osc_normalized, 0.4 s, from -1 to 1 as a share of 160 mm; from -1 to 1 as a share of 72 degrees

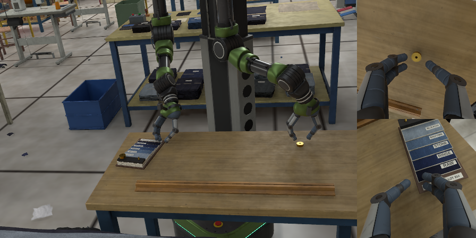R 418 150 889, 63 17 -76, 27 -96 1, 24, tips 0 -21 145, 12 20 147, -12 20 147. L 90 581 906, 10 -9 -99, -73 67 -14, 37, tips 0 28 145, 12 -27 146, -12 -27 147. Base. Camera 1219 1368 1670, -53 -73 -44, -77 63 -12

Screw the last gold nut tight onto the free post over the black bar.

[0.000, 0.000, 0.000, 0.000, 0.000, 0.000, 0.59, 0.000, 0.000, 0.000, 0.000, 0.000, 0.000, 0.000, 0.000, 0.000, 0.009, -0.004, -0.037, 0.024, 0.033, 0.000, 0.41, 0.000, 0.000, 0.000, 0.000, 0.000, 0.000, 0.000, 0.000, 0.000, 0.000, 0.000, 0.000]
